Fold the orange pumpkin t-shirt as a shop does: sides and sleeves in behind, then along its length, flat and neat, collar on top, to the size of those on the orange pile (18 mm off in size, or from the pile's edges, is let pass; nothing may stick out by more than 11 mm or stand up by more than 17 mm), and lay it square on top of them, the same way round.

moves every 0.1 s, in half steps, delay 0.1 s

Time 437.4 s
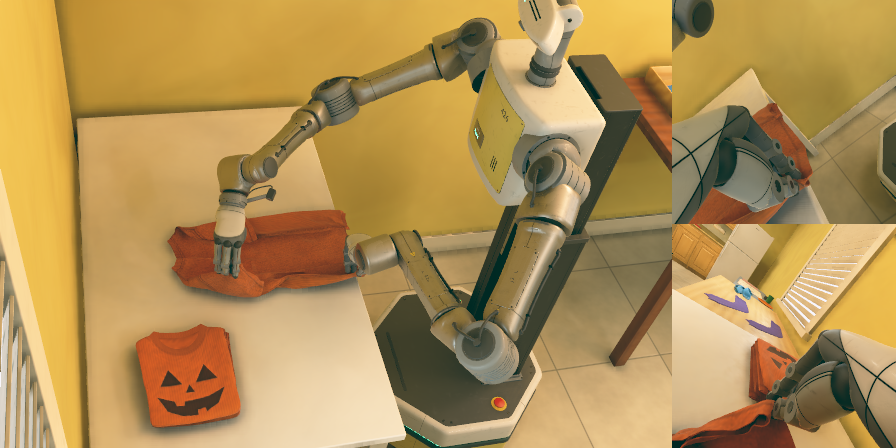C546 R486874555497591459494459409000t517544635i527554636m505550633r489551632e543830667 L563888576498600507517507402000t517457634i526446636m505448635r489449631e616826478

R504498456t505539479 L511508484t505462480
R504496458t505539479 L509506486500500498500t505462480
R503498464t505539479 L506506488t505462480
R503496472t505539479 L506504492t505462480
R503496480502500500500t505539479 L506502494t505462480
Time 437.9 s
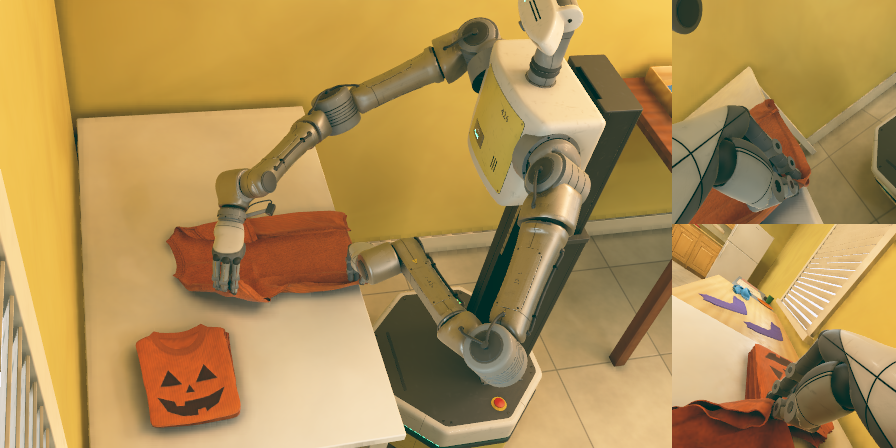C546 R487874544497591459494459409000t517544635i527554636m505550633r489551632e543828655 L565890572499600507518507402000t517457634i526446636m505448635r489449631e619824476

Rt505539479 L504500498t505462480
Rt505539479 Lt505462480
Rt505539479 Lt505462480
Rt505539479 Lt505462480
Rt505539479 Lt505462480
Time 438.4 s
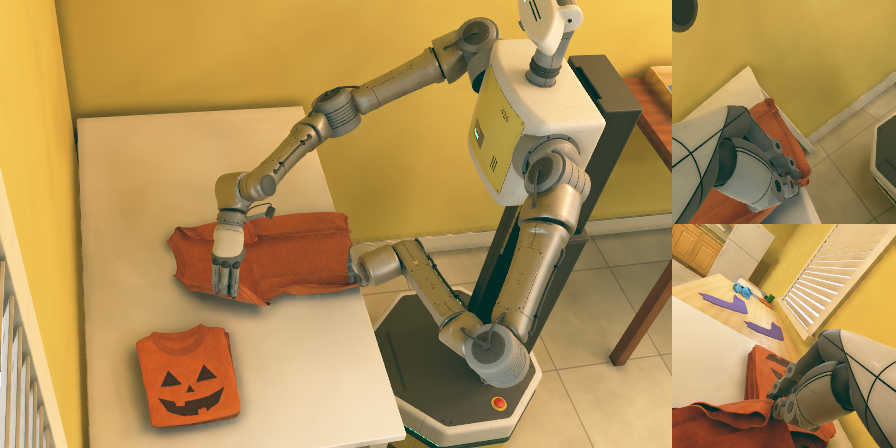C546 R487874542498592460494460409000t517544635i527554636m505550633r489551632e543827651 L566891571499600507518507402000t517457634i526446636m505448635r489449631e620824475

Rt505539479 Lt505462480
Rt505539479 Lt505462480
Rt505539479 L502498504t505462480
Rt505539479 Lt505462480
Rt505539479 Lt505462480
Rt505539479 Lt505462480
Rt505539479 Lt505462480
R500492506t505539479 L502496504t505462480
R495486514t505539479 L500490510t505462480
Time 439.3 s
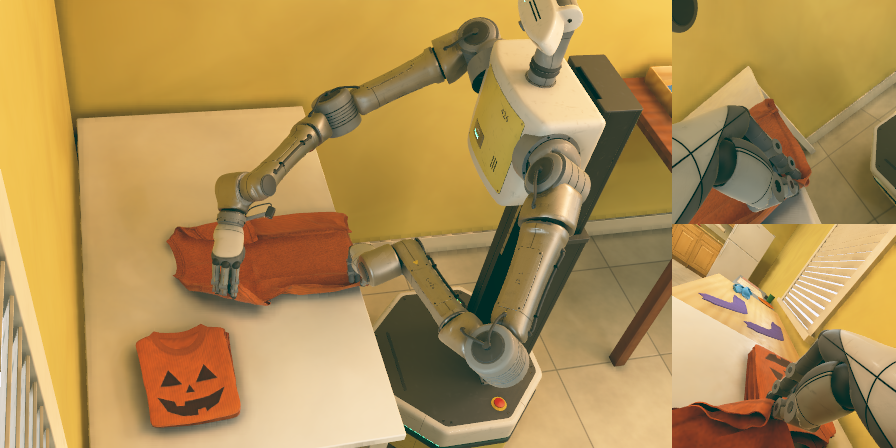C546 R487874542498592460494460409000t517544635i527554636m505550633r489551632e543827651 L566891572499600507518507402000t517457634i526446636m505448635r489449631e620824475

R491476524498498500500t505539479 L499482518498500502500t505462480
R485470535498496500500t505539479 L499476524496498502500t505462480
R482468543t505539479 L499474528496498500500t505462480
R482472545500496500500t505539479 L499478530496500500500t505462480
R484478545498496500500t505539479 L497482532496500500500t505462480
